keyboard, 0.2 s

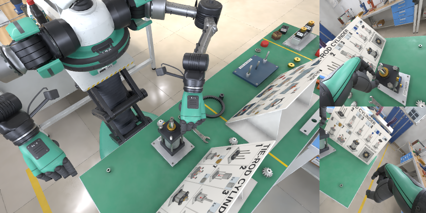R -295 519 196, -1 100 1, 71 2 -70, 21, tips 15 21 124, 15 72 125, 6 43 74, -10 40 66, -21 39 59. L 35 579 345, -13 99 -1, 1 1 100, 8, tips 17 -31 125, 15 -62 126, 7 -45 63, -10 -43 56, -22 -42 51. Base. Camera 733, -6 80 60, 100 8 0

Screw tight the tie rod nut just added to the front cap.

L> a1 q21 z2 middle 0 0 3 ring 0 1 4 little 0 1 2
